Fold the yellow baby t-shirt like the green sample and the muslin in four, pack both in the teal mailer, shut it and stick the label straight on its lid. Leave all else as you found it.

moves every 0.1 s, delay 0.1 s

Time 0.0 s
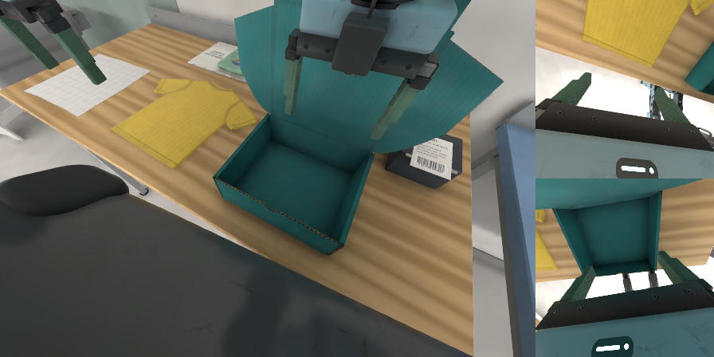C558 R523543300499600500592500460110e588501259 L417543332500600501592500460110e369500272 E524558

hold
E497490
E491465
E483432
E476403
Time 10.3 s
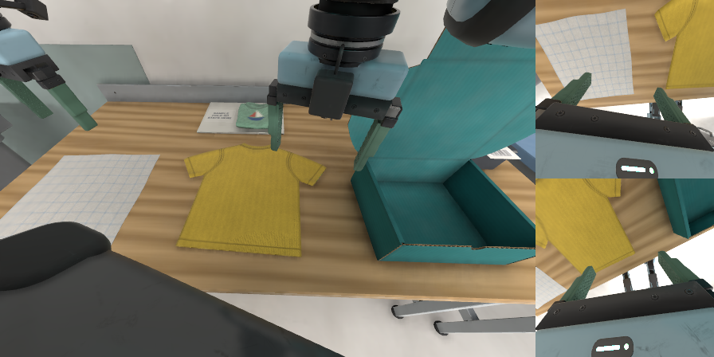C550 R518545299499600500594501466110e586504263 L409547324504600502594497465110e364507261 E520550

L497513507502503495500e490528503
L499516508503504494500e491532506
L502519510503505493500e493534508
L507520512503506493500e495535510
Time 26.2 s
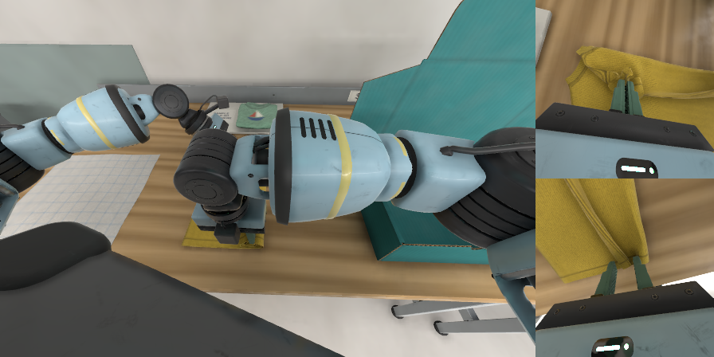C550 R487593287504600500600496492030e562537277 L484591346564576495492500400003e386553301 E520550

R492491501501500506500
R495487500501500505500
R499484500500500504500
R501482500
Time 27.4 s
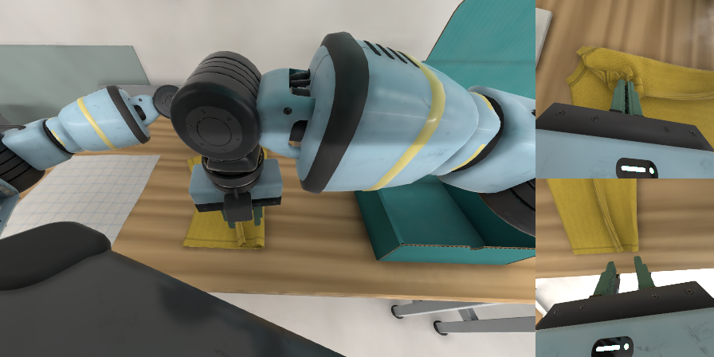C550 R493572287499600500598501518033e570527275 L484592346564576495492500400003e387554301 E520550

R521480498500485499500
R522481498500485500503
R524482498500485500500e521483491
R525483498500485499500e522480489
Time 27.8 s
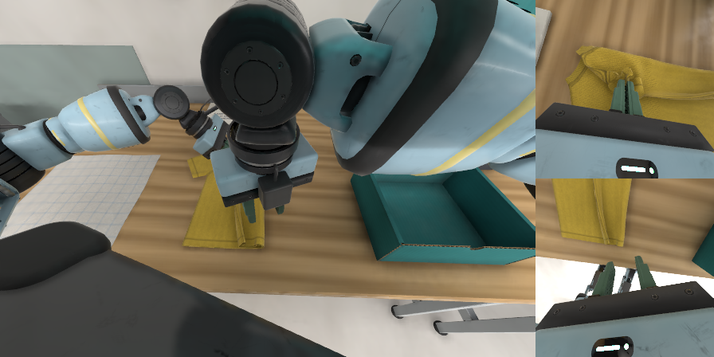C550 R501564286499600500593501537036e575525273 L484592346564576495492500400003e387553301 E520550

R526485498500485499500e522489490
R526487498499485500500e522497491
R524490498499487500500e520493490
R521493498500489500500e519488488
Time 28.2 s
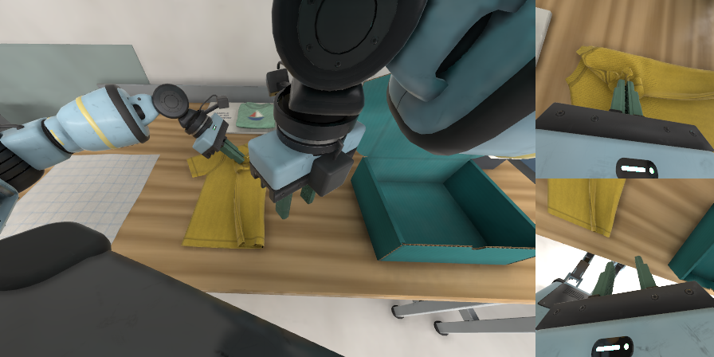C550 R514557285500600500581500559036e588518267 L484591345564576495492500400003e386553301 E520550

R515496499500492499500e513490491
R509498499500496499500e507498496
R504499500500498500500e503502499
Re501502500
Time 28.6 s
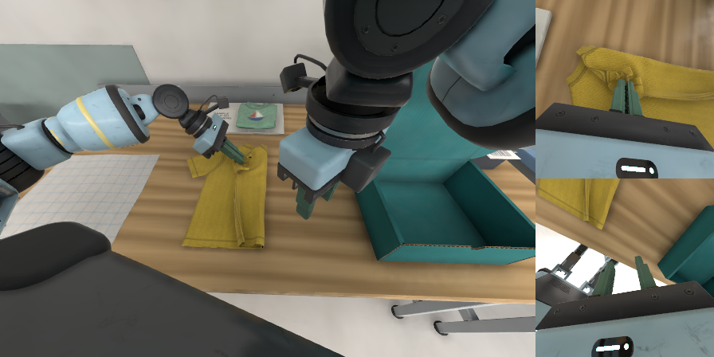C550 R518556285500600500576500565036e592516265 L484591345564577495492500400003e386553301 E520550

hold
hold
L502499500500500501500
L506498500500500502500
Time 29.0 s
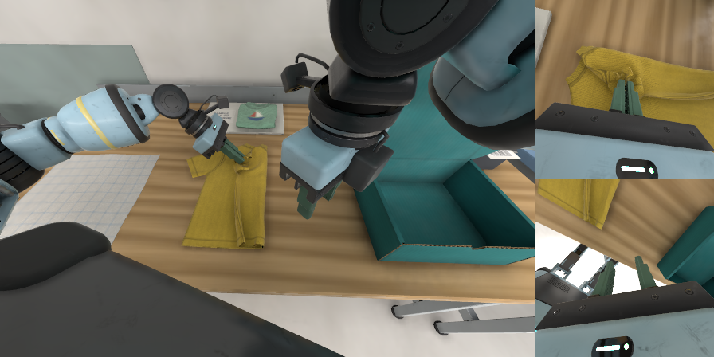C550 R518556285500600500576500565036e592516265 L484591346564577495492500400003e386553301 E520550

L512495499501500504500
L517493498501500505500
L522491498500500507500
L526492498500500508500
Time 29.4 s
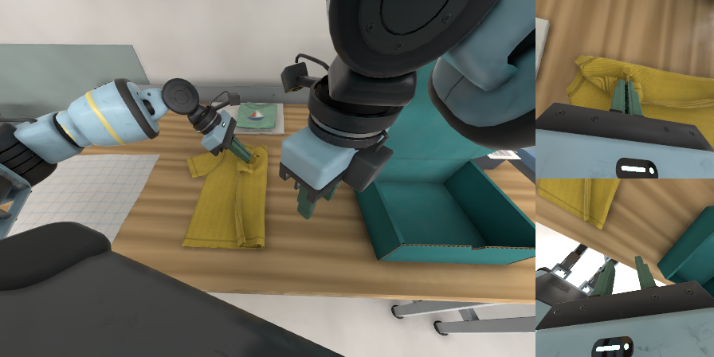C550 R518556285500600500576500565036e592516265 L492588345558581496492500400003e394552306 E520550

L529494498501501508500
L530497498501500508500e532490517
L531499498501500508500
L532502498501500508500
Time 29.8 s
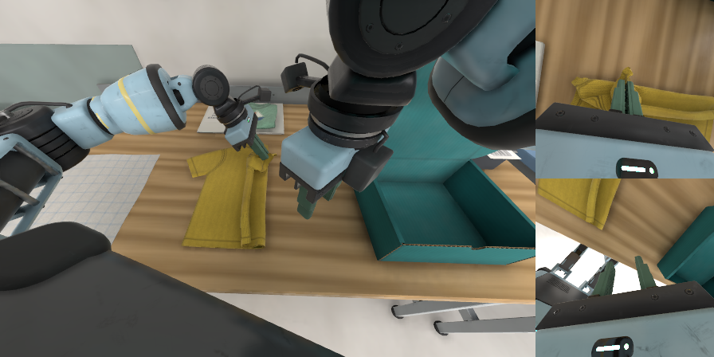C550 R518556285500600500576500565036e592516265 L504586344548588497492500400003e408549314 E520550

L531507498501500507500
L529509498501500506500
L525511498500500506500
L523511498500500505500
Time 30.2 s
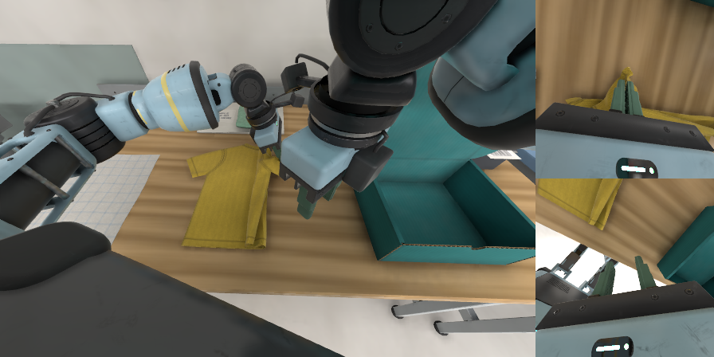C550 R518556285500600500576500565036e592516265 L517590343538592497492500400003e423548318 E520550

L519511498501500503500
L516510499501500502500
L512509499
L508507500500500501500
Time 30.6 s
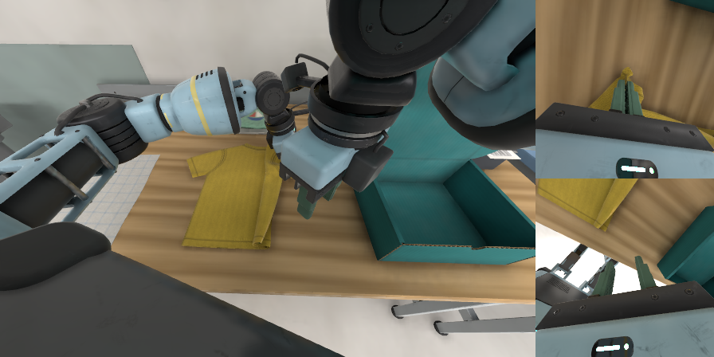C550 R518556285500600500576500565036e592516265 L524594342535594497492500400003e431549319 E520550

L505504500
L503503500500500500510
L501502500500500500509
L500501500
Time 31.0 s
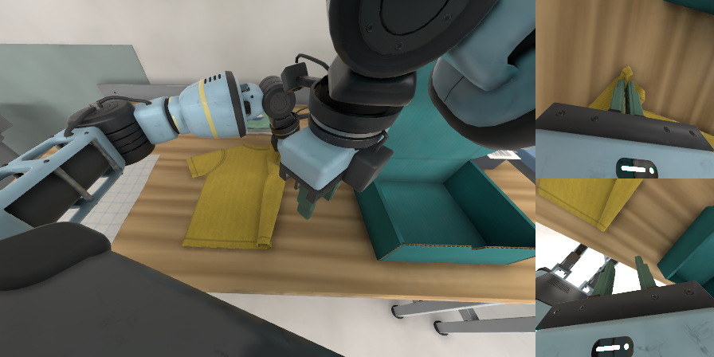C550 R518556285500600500576500565036e592516265 L526596342534594497492500400012e433550319 E520550

hold
L500500500500500500512
hold
hold
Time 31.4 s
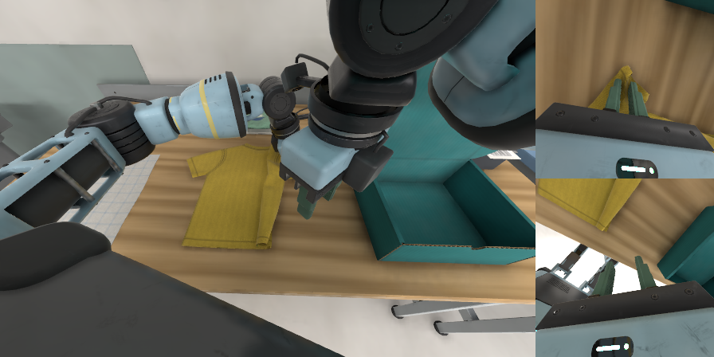C550 R518556285500600500576500565036e592516265 L526596342534594498492500400024e433550319 E520550

hold
L500500500500500500512
hold
hold
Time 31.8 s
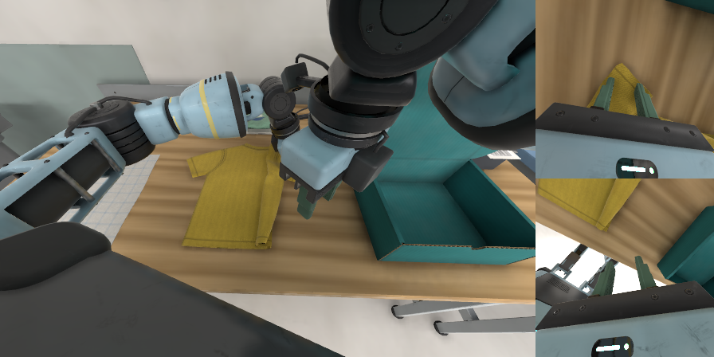C550 R518556285500600500576500565036e592516265 L526596342534594497492500400036e433550319 E520550

L500497500e498495500
L500494500
L499493500500499500500
L499495500499498501503
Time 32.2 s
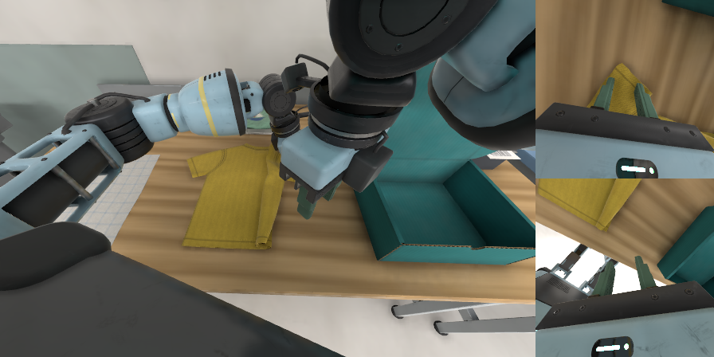C550 R518556285500600500576500565036e592516265 L526594342534594498492500400036e433548319 E520550

L498493501499497501503
L497491501499496501500
L496487501498494502500
L495485501497493503497
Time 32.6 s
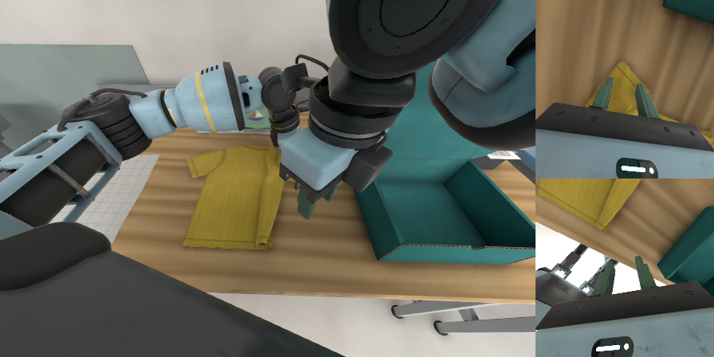C550 R518556285500600500576500565036e592516265 L524590343532595498499498400039e433546319 E520550

L496486501497491503500
L497488502497489504500
L498491502497487504500
L499493502497486504500
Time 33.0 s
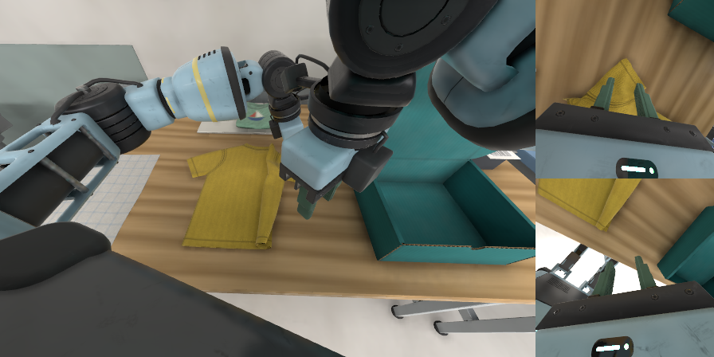C550 R518556285500600500576500565036e592516265 L523585343528596498515494401036e434543319 E520550

L499493502497486504500
L499493501497485504497
L499494501498485504500e504491500
L499495501498485504500e505490500
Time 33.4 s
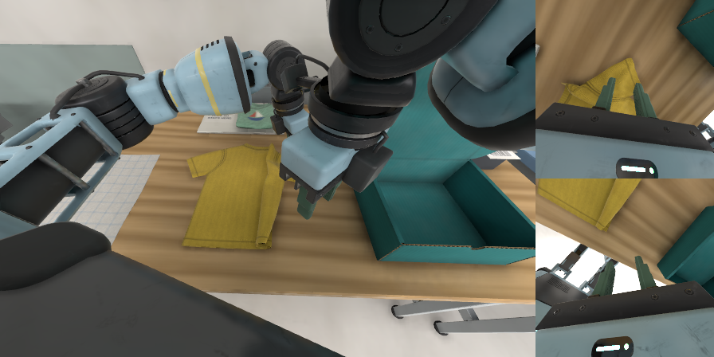C550 R518556285500600500576500565036e592516265 L522582344523597500537492408033e436539320 E520550

L500496501497485504500
L500496501497485504500
L499497501497485504500
L499497501497486504500
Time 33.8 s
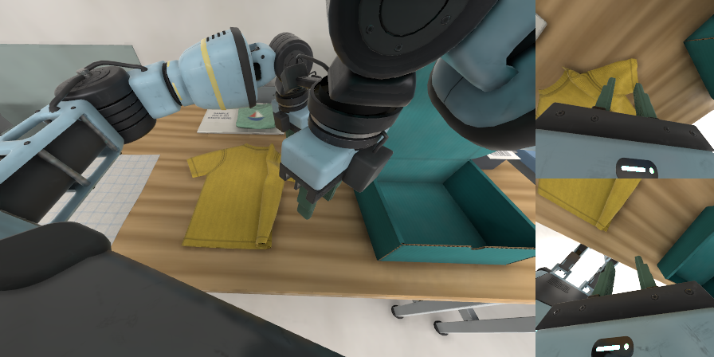C550 R518556285500600500576500565036e592516265 L522580344517599501558491419033e439537319 E520550

L499498501497486504500
L500499501497485504500
L500500501498485504500
L500500501498485503497
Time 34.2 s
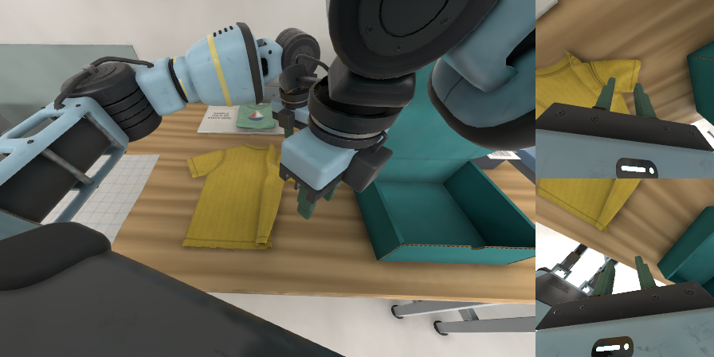C550 R518556285500600500576500565036e592516265 L522580344511599500575492434033e443536319 E520550

L500500501499485503500
L500501501499485503500
L502502500499485503500e506495499
L502502501499484502500
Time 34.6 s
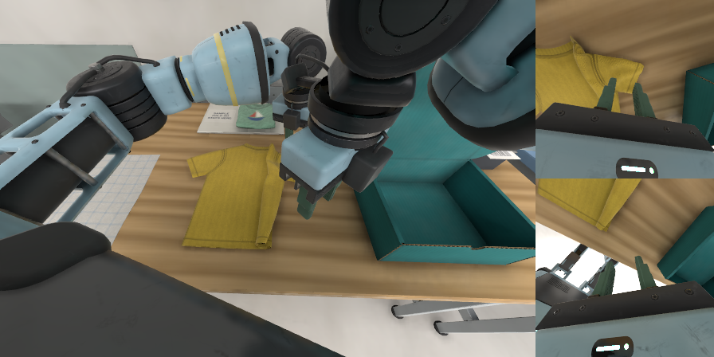C550 R518556285500600500576500565036e592516265 L522580345507600500588494453030e445535319 E520550

L502502501500485502500
L502504501500485503500
L503504501499486503500
L503504500499488502500
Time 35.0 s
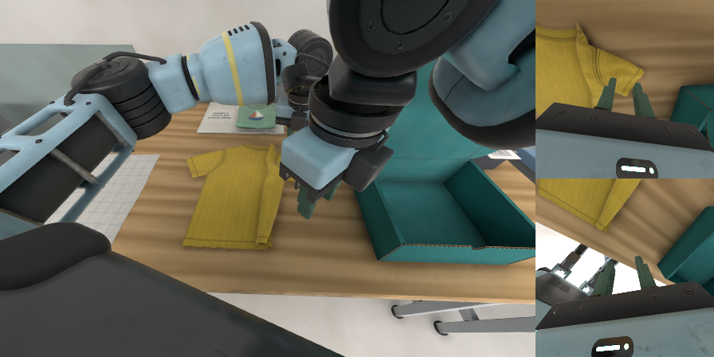C550 R518556285500600500576500565036e592516265 L523581345503600501597497475030e448534319 E520550

L502504500500490502500
L502504500500491502497
L502503500499493501500
L501502500499495501500
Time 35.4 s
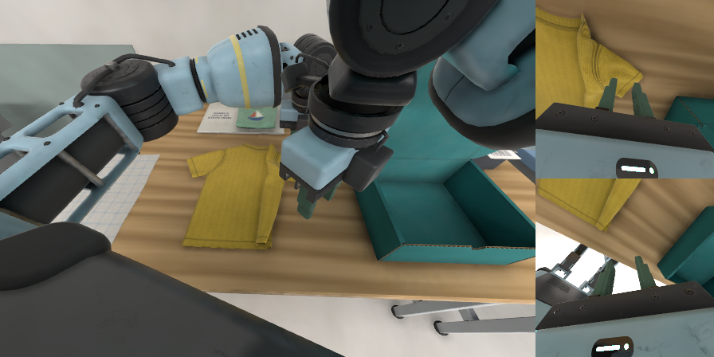C550 R518556285500600500576500565036e592516265 L524583345501600500599499488027e451535318 E520550

L501501500500496500500
hold
L500500500500499500500
hold
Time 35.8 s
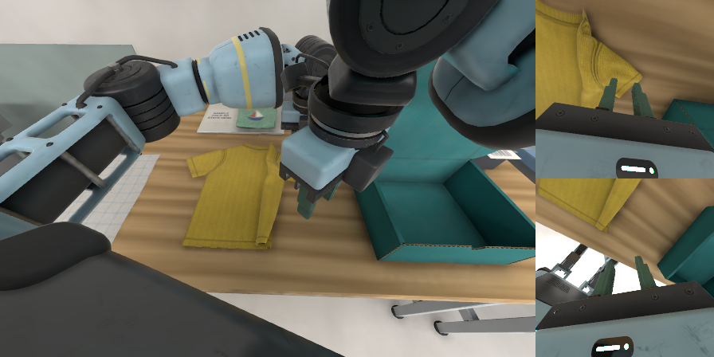C550 R518556285500600500576500565036e592516265 L524583345500600500600500492027e451535318 E520550

hold
L502502500499500500500
L505505500498500500500
L508509499497500500500
L510512499496500501500
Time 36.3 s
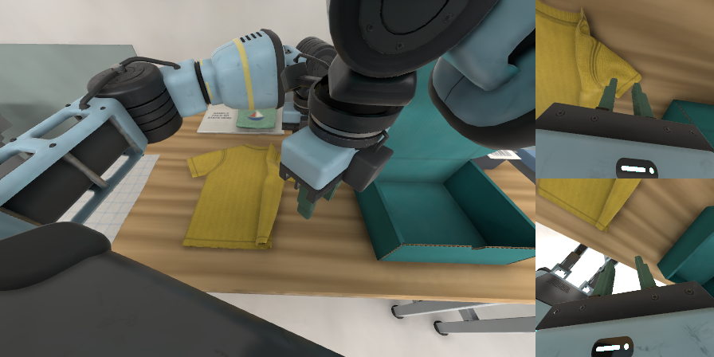C550 R518556285500600500576500565036e592516265 L525584345500600499600500492027e453536318 E520550

L510513499495500501500
L509514498495500500500
L507515499497500500500
L505515500
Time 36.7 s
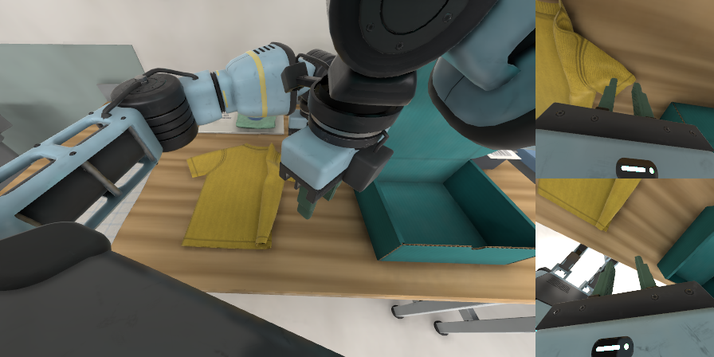C550 R518556285500600500576500565036e592516265 L530590344500600491600500492027e460540316 E520550

L503512500499500500500
L502508500
L501504500
hold
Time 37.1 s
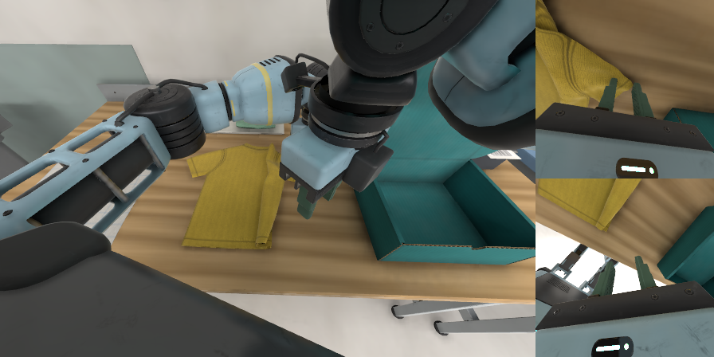C550 R518556285500600500576500565036e592516265 L531595344499599489600500492027e461543316 E520550

hold
L498502501
L497504501
L497504501
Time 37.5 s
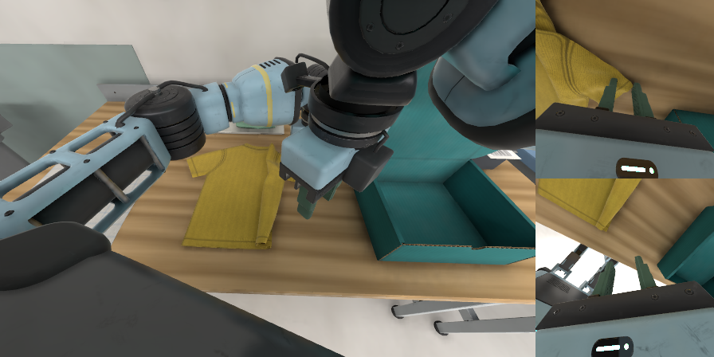C550 R518556285500600500576500565036e592516265 L531596345499599490600500492027e461543316 E520550

L499504500e498498500
L500503500
L500503500
hold
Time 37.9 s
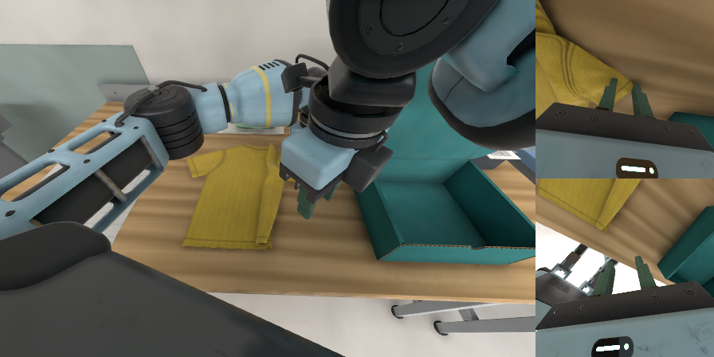C550 R518556285500600500576500565036e592516265 L530597345499599490600500492027e461543316 E520550

hold
L499503500500500500497
L499504500500500500492
L499504500
L499503499500500500496
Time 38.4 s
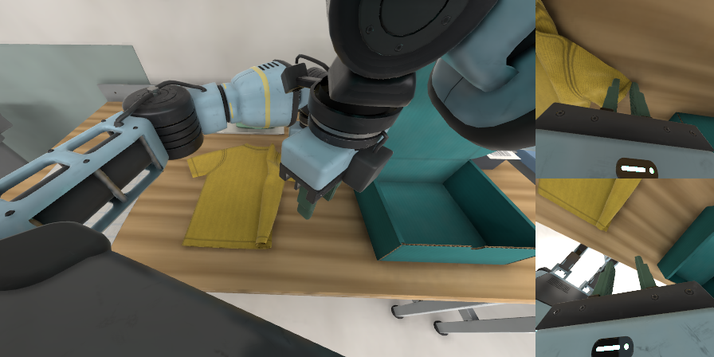C550 R518556285500600500576500565036e592516265 L530597345499600490600500492019e460543316 E520550

hold
L499504500499500500496
hold
L499503500500500499496
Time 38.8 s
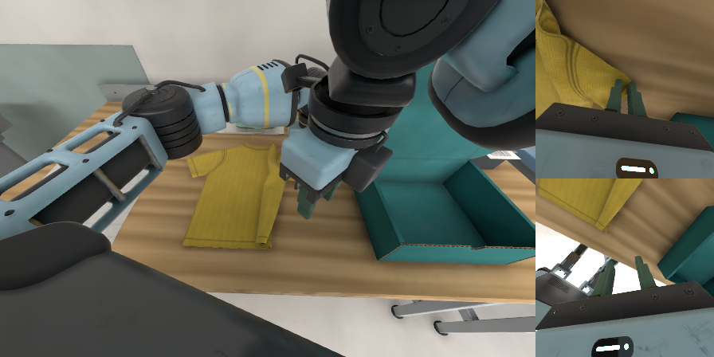C550 R518556285500600500576500565036e592516265 L529597345499599490600500492011e460543317 E520550

L498503500
L498504500500500500495
L498504500
L498503500
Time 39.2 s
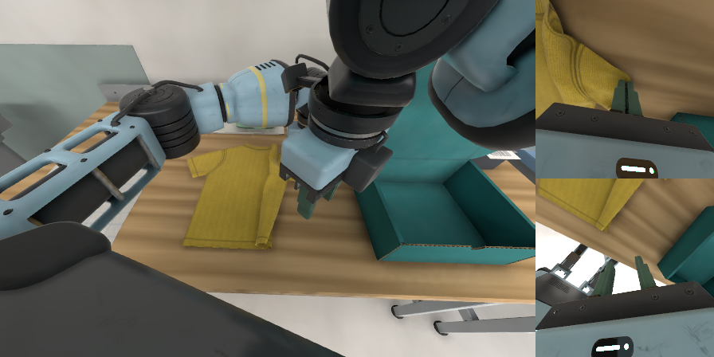C550 R518556285500600500576500565036e592516265 L529597345500600491600500492002e459543317 E520550

hold
hold
hold
L499502500499500500500
L499500500499500499500
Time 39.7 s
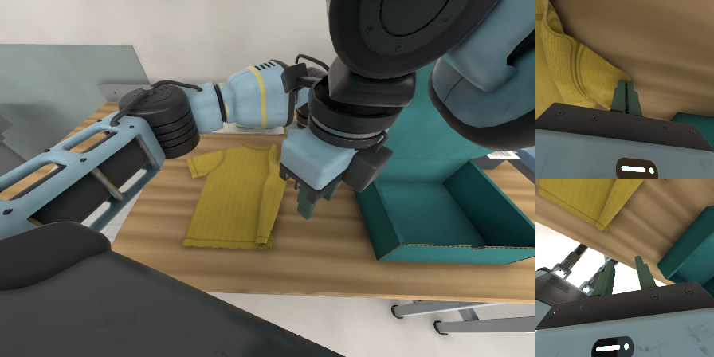C550 R518556285500600500576500565036e592516265 L529597345500600490600499492002e458543317 E520550

L500496500500500497500
L502492499500500495500
L503487499500500493500
L504485500500500492500
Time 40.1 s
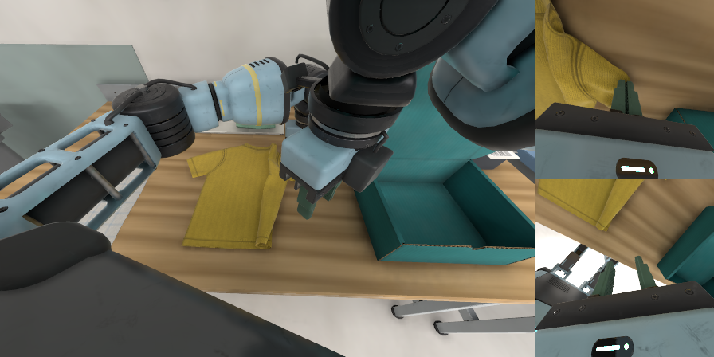C550 R518556285500600500576500565036e592516265 L529594345507599490599493492002e455542318 E520550

L505484500500500491500
L507483499501500491500
L507483499501500491500
L507483500501499491500
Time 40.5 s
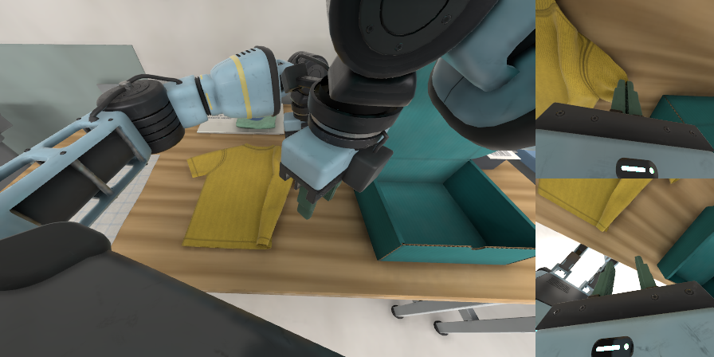C550 R518556285500600500576500565036e592516265 L532586344520598491598480492002e450541319 E520550

L505484500501499491500
L502484500501500491500
L497485500501500493500e484494502
L492486500502499495500e483494502
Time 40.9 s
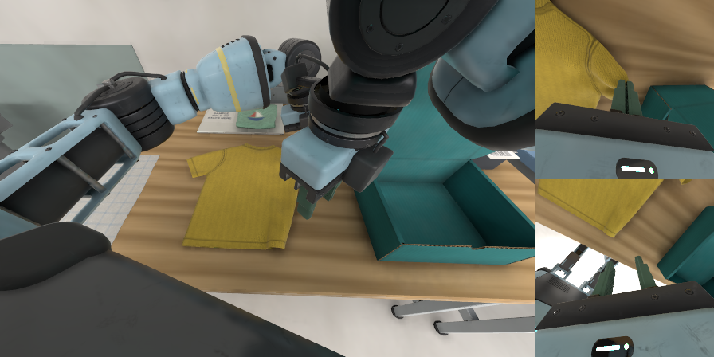C550 R518556285500600500576500565036e592516265 L533580344531595493594468492002e444540319 E520550

L487486500502499496500e479496501
L484488501502499496500
L482490501501499496500
L480492501501499497500
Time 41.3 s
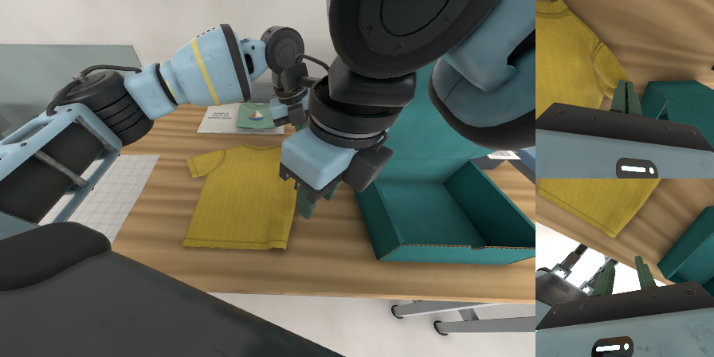C550 R518556285500600500576500565036e592516265 L526574345537593497592463493002e434539320 E520550

L479493502500500498500
L480494502500500498500
L482496501
L485497501500500499500
